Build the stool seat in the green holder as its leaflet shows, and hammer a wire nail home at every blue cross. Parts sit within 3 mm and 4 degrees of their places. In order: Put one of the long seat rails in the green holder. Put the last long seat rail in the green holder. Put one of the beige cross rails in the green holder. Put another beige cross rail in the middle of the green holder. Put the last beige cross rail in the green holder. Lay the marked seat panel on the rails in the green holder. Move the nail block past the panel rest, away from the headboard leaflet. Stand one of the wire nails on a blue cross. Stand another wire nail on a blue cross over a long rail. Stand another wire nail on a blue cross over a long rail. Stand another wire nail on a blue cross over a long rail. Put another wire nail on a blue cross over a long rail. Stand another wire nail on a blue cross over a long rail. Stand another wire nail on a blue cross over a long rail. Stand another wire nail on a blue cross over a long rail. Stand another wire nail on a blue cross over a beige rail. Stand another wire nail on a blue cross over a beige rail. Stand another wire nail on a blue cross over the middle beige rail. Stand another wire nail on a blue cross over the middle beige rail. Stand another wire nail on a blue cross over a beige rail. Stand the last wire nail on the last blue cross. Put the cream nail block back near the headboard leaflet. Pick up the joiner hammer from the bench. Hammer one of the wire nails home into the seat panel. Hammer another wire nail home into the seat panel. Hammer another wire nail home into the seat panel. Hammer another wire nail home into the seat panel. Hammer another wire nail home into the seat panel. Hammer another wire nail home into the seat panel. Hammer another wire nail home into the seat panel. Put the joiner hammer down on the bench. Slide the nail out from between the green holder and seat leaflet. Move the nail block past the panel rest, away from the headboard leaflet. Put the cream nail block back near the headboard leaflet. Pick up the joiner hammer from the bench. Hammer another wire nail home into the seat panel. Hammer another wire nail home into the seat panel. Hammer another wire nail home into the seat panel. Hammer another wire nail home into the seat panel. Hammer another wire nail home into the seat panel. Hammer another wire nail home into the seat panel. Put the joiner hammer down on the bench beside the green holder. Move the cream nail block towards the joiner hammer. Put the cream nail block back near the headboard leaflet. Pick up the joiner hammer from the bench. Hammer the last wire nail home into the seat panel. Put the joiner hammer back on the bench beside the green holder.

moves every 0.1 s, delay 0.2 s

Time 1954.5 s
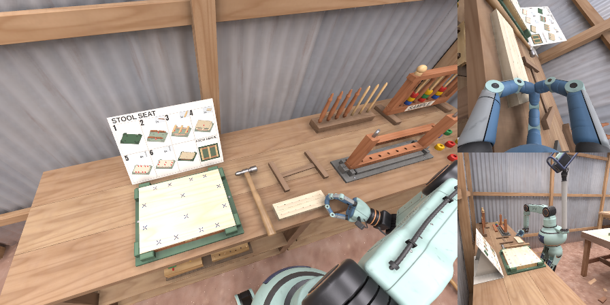C551 R596679342412505547537447576000t500494632i507505633m494504633e627593305 E484551

Rt500501500
hold
R500501500
hold
hold
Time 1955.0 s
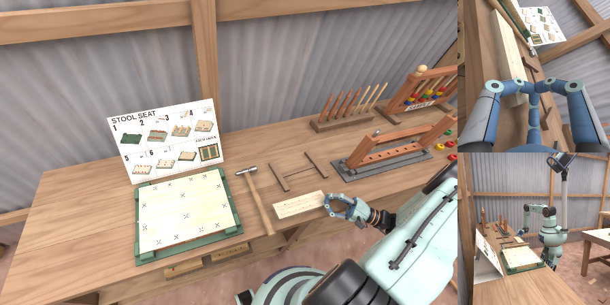C551 R595679342412505547537447576000t500493632i507505633m494504633e627593305 E484551

hold
hold
R500501500
hold
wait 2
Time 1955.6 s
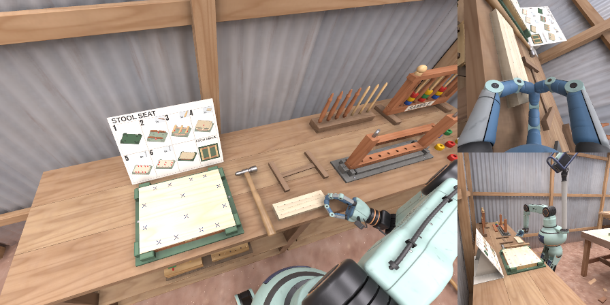C551 R595679342412505547537447576000t500493632i507505633m494504633e627593305 E484551

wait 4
R500501500
hold
hold
Ri494498496
Rt500501499
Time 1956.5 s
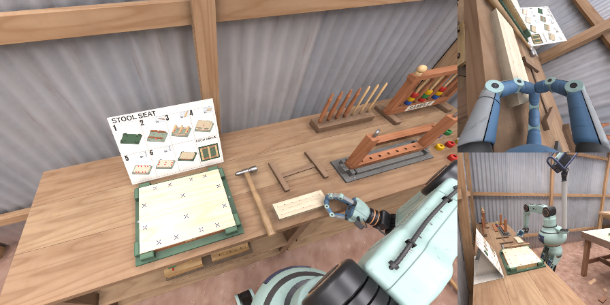C551 R595680342412505547537447576000t500494632i508505633m494504633e627593305 E484551

Rt500502499i493498495m504497496
hold
hold
R500499500
hold
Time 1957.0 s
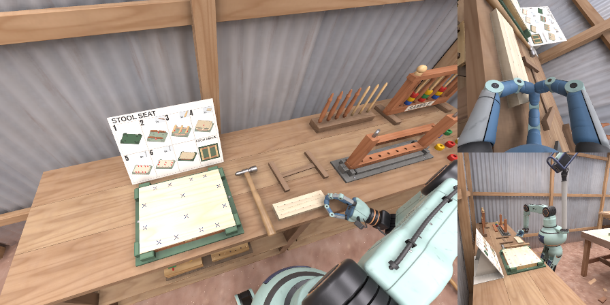C551 R595680342412505547537447576000t500494632i507505633m494504633e627593305 E484551

R500499500t500501500i494498496m503497497
R500499500i495498497
R501499499m503498498
R501500498
